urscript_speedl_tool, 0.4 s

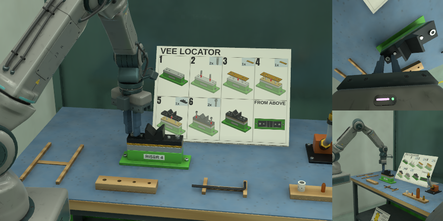R -102 619 1296, 0 100 0, 79 0 -61, 19. Base. Camera 716, 0 40 92, 100 1 0

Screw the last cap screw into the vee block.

speedl(in_tool([-0.001, 0.000, 0.000, -0.01, 0.00, -0.67]), a=5)
rq_move(254)
set_base([0.000, 0.000, 0.000])
